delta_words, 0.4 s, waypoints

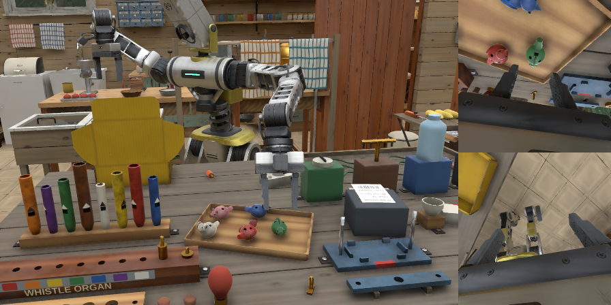R -452 154 1458, 0 100 0, -81 0 58, 110. L 109 388 814, 0 92 -39, 100 -1 -1, 54. Base. Camera 469, -1 30 95, 100 2 0

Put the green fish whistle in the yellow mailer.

R right 0 L left 3 down 57 near 4 tipnear 3 ccw 1 B500500500
